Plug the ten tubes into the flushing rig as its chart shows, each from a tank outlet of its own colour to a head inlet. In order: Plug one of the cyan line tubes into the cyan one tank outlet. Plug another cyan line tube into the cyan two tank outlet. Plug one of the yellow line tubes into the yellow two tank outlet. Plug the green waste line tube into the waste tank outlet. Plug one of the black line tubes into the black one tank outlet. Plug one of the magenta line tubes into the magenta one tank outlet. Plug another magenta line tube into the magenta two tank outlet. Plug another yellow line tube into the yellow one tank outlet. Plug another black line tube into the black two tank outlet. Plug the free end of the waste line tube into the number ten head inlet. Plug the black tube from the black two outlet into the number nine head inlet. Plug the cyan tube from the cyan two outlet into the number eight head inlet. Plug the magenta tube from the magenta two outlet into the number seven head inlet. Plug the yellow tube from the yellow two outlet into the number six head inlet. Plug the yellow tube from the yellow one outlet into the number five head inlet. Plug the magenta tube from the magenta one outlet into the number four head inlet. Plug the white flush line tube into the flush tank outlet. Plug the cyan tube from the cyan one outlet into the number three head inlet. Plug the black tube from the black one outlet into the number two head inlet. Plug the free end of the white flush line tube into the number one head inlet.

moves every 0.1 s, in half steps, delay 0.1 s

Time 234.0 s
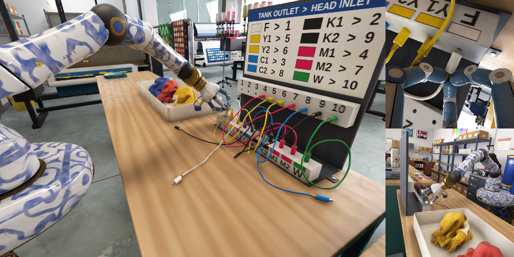C526 R537570442573568499496505600002t500487633i507506631m496503632e447490385

R492506495501500510500
hold
hold
hold
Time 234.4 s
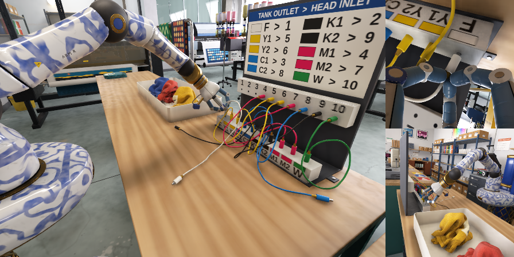C526 R535571441569573499496505600002t500487633i507506631m496502632e448488383

R498510502
R498514504
R498518504
R498522504
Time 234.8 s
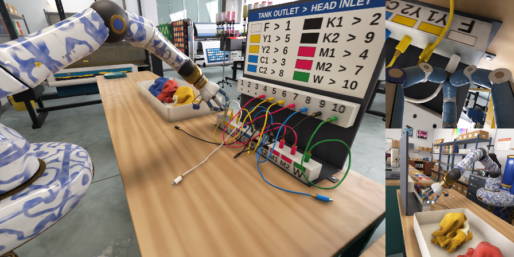C526 R535571441569573499496505600002t500486633i507505631m496502632e448489383

R498524502
R500524502
hold
hold
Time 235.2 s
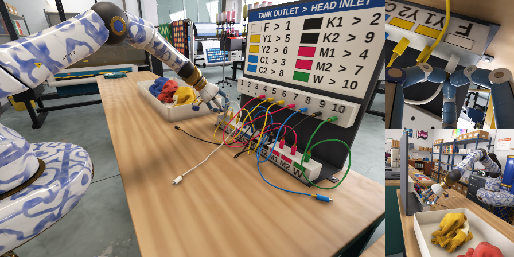C526 R535572442569573499496505600002t500486633i507505631m495502632e448489384

R502512500t500507496i496497497m507496495
R502504500t500502498i502500499m499501498
R502494502t500496499i508503501m491506500
R500486502t500494500i510504502m488507501
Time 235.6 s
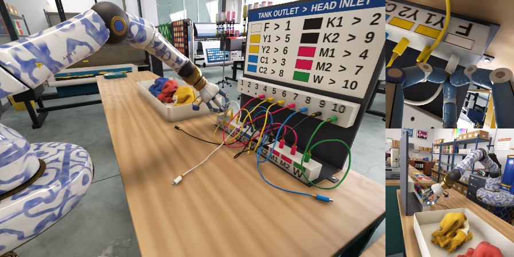C526 R535572442568573499496505600004t500486632i508506630m495503631e448489384

R492478501t500494501i508504502m488506502
R480472500t500495501m494503501
R462460496504508502500t500498501
R449450490509518507500t500501500
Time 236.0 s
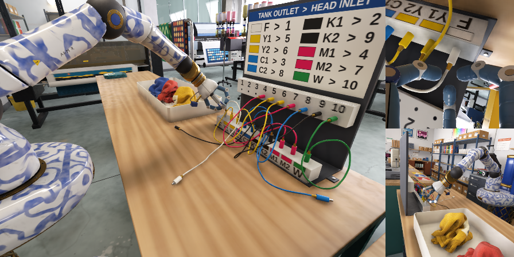C526 R532567442568573499496504600024t500479633i517510632m483510632e447486383

R452462481519536512500t500501500
R465482472528552517500
R471492467534560520500
R472492465534562520500
